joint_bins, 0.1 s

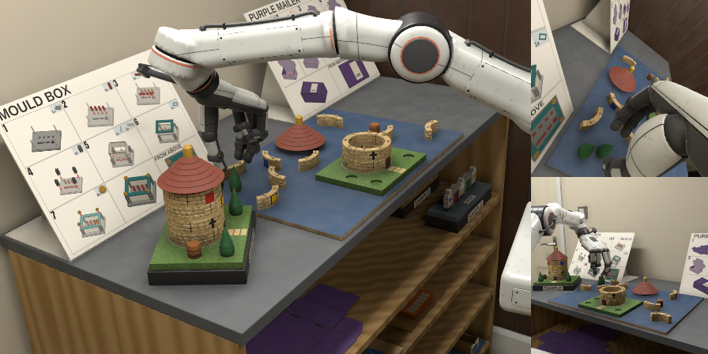R joints -18 54 41 -80 132 72, 736 87 83, 0 0 -100, -26 -97 0, 44, tips 21 33 177, 34 99 179, 9 99 178, -14 57 94, -31 55 85. Torso joints 430. Base. Camera 31 1316 708, 41 -80 -43, -90 -43 -6

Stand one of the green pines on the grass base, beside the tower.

128 128 131 130 125 131 79 128 130 128 128 125 128 128 126 127 128 128 128 128 128 128 128 128 128 128
